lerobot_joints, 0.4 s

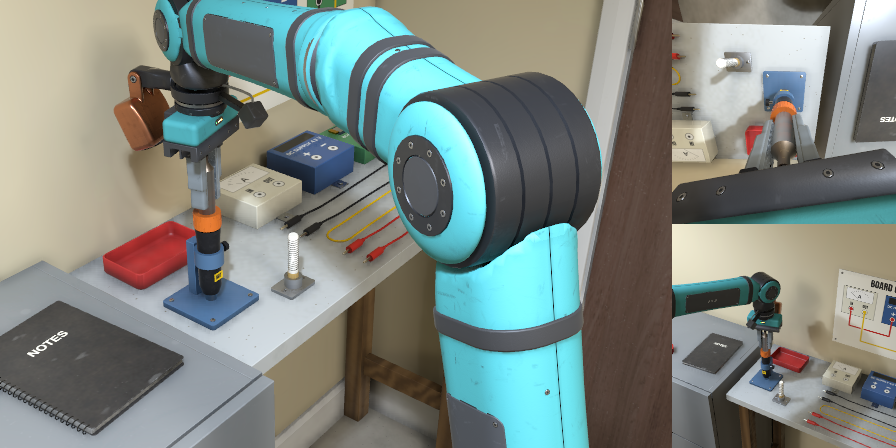R joints 37 12 88 0 80 -39, 639 -435 170, 0 0 -100, -3 100 0, 22. Camera 83 458 723, 33 -80 -50, -92 -40 3
{"j1.pos": 36.9, "j2.pos": 12.5, "j3.pos": 87.8, "j4.pos": -0.1, "j5.pos": 79.6, "j6.pos": -38.7, "grip.pos": 20}

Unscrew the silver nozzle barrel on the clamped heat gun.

{"j1.pos": 37.0, "j2.pos": 12.5, "j3.pos": 87.7, "j4.pos": -0.1, "j5.pos": 80.0, "j6.pos": -98.3, "grip.pos": 0}
